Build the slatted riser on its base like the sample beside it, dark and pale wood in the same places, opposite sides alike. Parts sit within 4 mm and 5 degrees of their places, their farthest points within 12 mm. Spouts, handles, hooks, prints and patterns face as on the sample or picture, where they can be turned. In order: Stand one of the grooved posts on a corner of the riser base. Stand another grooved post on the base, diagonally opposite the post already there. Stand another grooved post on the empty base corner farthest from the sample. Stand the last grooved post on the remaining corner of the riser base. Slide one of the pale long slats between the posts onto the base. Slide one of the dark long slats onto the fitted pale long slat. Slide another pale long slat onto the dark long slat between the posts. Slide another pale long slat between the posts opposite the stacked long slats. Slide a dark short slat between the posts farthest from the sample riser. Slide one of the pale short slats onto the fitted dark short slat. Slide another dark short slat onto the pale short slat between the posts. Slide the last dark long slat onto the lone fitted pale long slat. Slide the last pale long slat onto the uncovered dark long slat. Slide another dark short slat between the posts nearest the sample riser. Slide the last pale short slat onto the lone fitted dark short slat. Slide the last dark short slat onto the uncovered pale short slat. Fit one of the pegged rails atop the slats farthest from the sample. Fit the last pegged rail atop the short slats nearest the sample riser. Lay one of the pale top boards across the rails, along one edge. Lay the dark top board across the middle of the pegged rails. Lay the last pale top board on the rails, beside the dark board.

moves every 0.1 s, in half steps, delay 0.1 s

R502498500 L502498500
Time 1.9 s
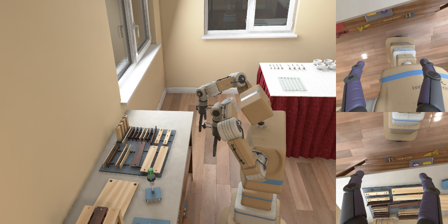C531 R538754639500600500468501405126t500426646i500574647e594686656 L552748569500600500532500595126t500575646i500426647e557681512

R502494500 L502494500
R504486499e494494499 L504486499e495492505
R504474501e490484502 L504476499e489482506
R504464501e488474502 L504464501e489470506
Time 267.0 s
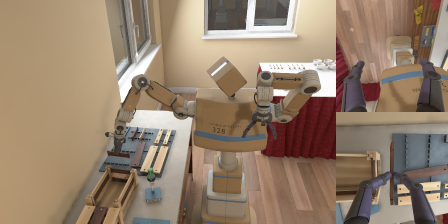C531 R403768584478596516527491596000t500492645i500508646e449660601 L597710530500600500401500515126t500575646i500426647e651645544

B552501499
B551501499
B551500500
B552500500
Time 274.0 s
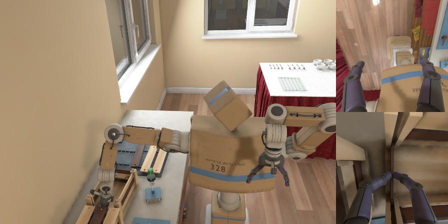C531 R394806513477596515526492596000t500492645i500508646e423690528 L586709458500600500401500516126t500575646i500426647e640645471

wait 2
Rt500520489i500468480
Rt500507497i500488495
Rt500499500i500501500
Rt500497500i500503500
Rt500496500i500504500
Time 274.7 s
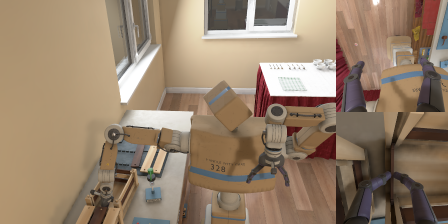C531 R394806513477596514526492596004t500490646i500510647e423690528 L586710458500600500401500516126t500575646i500426647e640645471

hold
R502496500
Rt500499500
Rt500499500i500501500
hold
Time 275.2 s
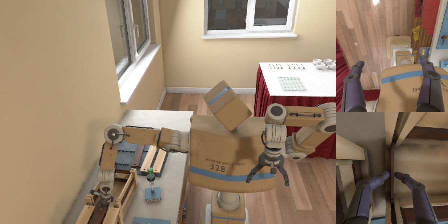C531 R394806513477596514526492596012t500486646i500514647e423690528 L586709458500600500401500516126t500575646i500426647e640645471

Rt500499500
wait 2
R502474502
R503450507500502500500
R507428526498512500500
R513418551496524497500
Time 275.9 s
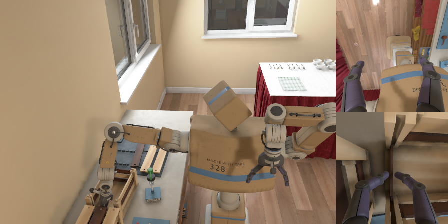C531 R394800514478596515528492596012t500486646i500514647e425681528 L586710458500600500401500516126t500575646i500426647e640645471

R517420583494540497500
R521426608495554495500
R524440620495562495500
R526452625497564495500e536458547
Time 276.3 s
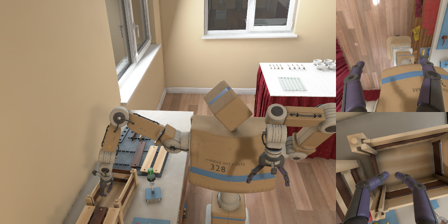C531 R398784532485597516556495583012t500485646i500514647e434666539 L586709458500600500401500516126t500575646i500426647e640645471

R527464629499566496500
R526472633501568496500
R528482635502568498500
R528492635504570499500
